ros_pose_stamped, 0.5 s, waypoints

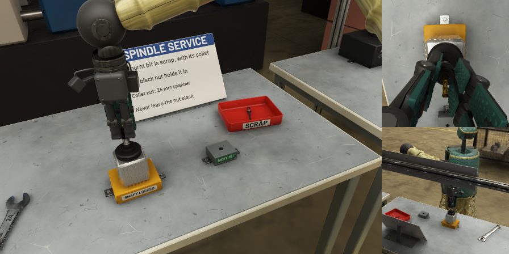R 704 -103 183, 0 1 -100, 74 -67 0, 20. Base. Camera 203 180 568, 58 -58 -58, -73 -68 -5
pose: {position: {x: 0.7041, y: -0.1032, z: 0.1833}, orientation: {x: -0.914, y: -0.405, z: -0.004, w: 0.004}}
gripper: {position: 0.0199}
base: {forward: 0.0000, left: 0.0000, turn_left: 0.000}

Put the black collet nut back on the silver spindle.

pose: {position: {x: 0.7043, y: -0.1036, z: 0.1811}, orientation: {x: -0.988, y: -0.155, z: -0.002, w: 0.004}}
gripper: {position: 0.0000}
base: {forward: 0.0001, left: 0.0000, turn_left: 0.000}
